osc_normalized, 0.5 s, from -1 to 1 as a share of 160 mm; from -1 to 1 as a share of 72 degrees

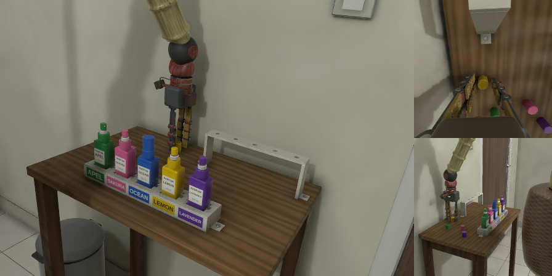R 708 59 28, 0 0 -100, -96 -27 0, 39. Base. Camera 110 -671 433, 65 66 -38, 73 -68 9

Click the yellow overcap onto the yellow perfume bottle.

[-0.005, 0.000, 0.000, 0.000, 0.000, 0.000, 0.83, 0.000, 0.000, 0.000]
